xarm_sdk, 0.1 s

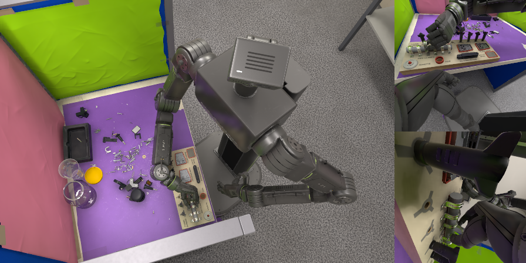R 314 121 51, 31 82 -48, -93 36 2, 11, tips 13 22 105, 12 55 106, 6 37 56, -8 35 50, -18 33 45. L 120 127 41, -48 -49 -73, -88 30 38, 81, tips 13 10 103, 18 -89 104, 3 -90 105, -11 -90 102, -24 -88 86. Base. Camera 457 249 1385, -25 -26 -93, -79 61 4
right.set_servo_cartesian([314.1, 120.8, 50.7, 177.6, 61.4, -113.5])
right.set_gripper_position(118)
right.move_thumb(13.0, 22.0, 104.7)
right.move_index(12.4, 55.0, 105.7)
right.move_middle(5.7, 36.5, 56.4)
right.move_ring(-8.3, 35.1, 50.0)
right.move_little(-17.9, 33.5, 45.3)
left.set_servo_cartesian([120.2, 127.4, 41.2, 152.5, -35.1, -92.4])
left.set_gripper_position(850)
left.move_thumb(12.7, 10.4, 103.3)
left.move_index(17.7, -89.0, 104.3)
left.move_middle(3.3, -89.5, 105.2)
left.move_ring(-10.5, -90.1, 102.1)
left.move_little(-23.7, -87.9, 85.7)
base.move(0.0, 0.0, 0.0)

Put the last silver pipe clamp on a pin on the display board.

right.set_servo_cartesian([314.2, 120.6, 43.7, 177.7, 61.3, -113.4])
right.set_gripper_position(0)
right.move_thumb(13.0, 29.0, 103.1)
right.move_index(13.4, 47.3, 103.9)
right.move_middle(5.7, 36.5, 56.3)
right.move_ring(-8.4, 35.2, 50.6)
right.move_little(-17.6, 33.5, 45.3)
left.set_servo_cartesian([120.4, 127.5, 41.1, 152.6, -35.0, -92.4])
base.move(-0.1, -0.1, 0.0)
